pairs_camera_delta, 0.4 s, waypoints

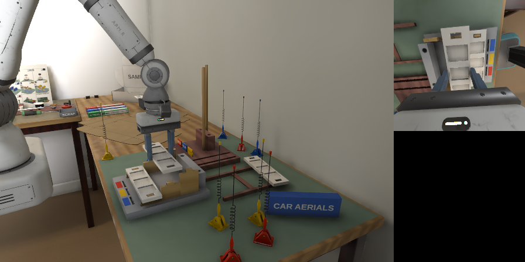R -103 64 779, 1 95 32, -90 15 -41, 51. Base. Camera 431, -1 -95 -33

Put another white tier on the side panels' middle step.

position x=-9 y=+27 z=+8 rotation rx=+0.0 ry=-0.1 rz=+0.1 grip=-8 | base forward=+0 left=+0 turn_left=+0.0
